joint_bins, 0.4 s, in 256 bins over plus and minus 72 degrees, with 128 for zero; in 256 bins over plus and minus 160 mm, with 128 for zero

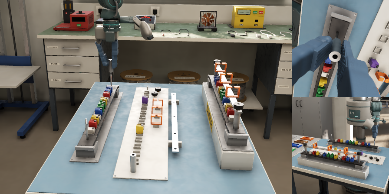R joints -42 60 95 -1 25 122, 454 376 136, 0 -1 -100, 98 17 0, 15. Torso joints 478. Base. Camera 875 -800 504, -22 90 -38, 97 24 1

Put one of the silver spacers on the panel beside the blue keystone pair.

128 130 127 128 127 128 0 128 128 128 128
